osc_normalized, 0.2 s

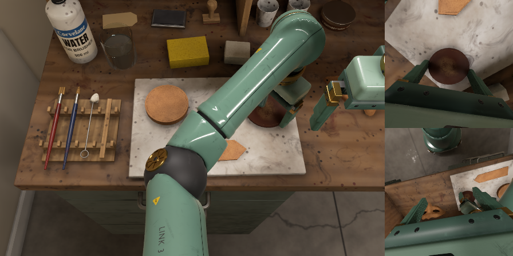R 412 0 1110, 0 0 -100, 0 100 0, 110. L 551 76 920, 0 1 -100, 77 64 0, 94. Camera 195 243 1518, 45 -1 -89, 0 -100 1

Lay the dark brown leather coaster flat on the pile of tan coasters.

[0.000, 0.000, 0.000, 0.000, 0.000, 0.000, -1.00, 0.007, 0.097, 0.143, 0.000, 0.000, 0.000, -0.65]
